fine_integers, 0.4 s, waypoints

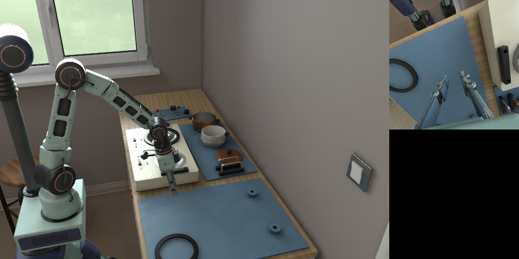R 451 36 113, 16 -2 -99, 11 99 0, 33. Base. Camera 253 -1064 1009, 22 84 -49, 97 -25 0
45077,3585,11286,1695,29718,-186,3350,0,0,0

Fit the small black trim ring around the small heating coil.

42670,-11728,7491,2825,31094,-36,3351,0,16,0
